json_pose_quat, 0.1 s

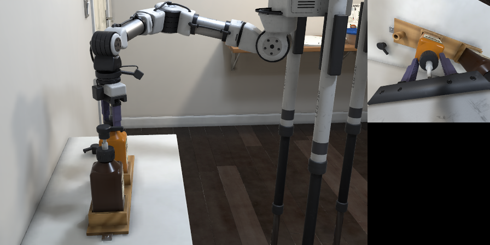R 758 208 185, -1 0 -100, -49 87 0, 53. Base. Camera 672 1371 619, -9 -93 -35, -99 10 0
{"arm": {"position": [0.758, 0.208, 0.185], "rotation": [0.004, 0.254, -0.967, -0.001], "gripper": 0.053}, "base": [0.000, 0.000, 0.000]}

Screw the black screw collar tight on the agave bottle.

{"arm": {"gripper": 0.013}}
